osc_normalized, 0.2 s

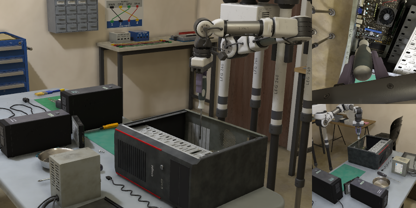R 603 137 310, -1 -2 -100, 91 40 -2, 31. Base. Camera 1837 1256 731, -64 -71 -28, -75 67 1

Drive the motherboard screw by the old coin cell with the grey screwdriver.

[0.004, -0.011, -0.182, 0.000, 0.000, 0.000, 0.61, 0.000, 0.000, 0.000]
